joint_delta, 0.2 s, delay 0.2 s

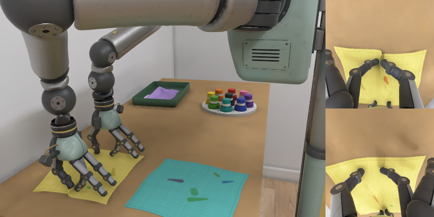R joints 90 -18 -118 62 -65 13 -14, 498 140 17, 0 0 -100, -99 -12 1, 37, tips 0 -47 145, 23 102 129, 0 8 146, -23 102 129. L joints 96 54 -123 104 -63 -2 -35, 472 332 18, -2 0 -100, 99 11 -2, 2, tips 0 11 142, 23 -103 129, 0 -9 146, -23 -103 129. Torso joints 758. Base. Camera -31 807 443, 42 -85 -33, -90 -44 -4

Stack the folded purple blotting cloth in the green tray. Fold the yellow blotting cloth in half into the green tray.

R495496496488501507494496t500510500i500501499m500500501r500500500 L497499499496503500497517t500519504i500500500m500501500r500500500 B500500500
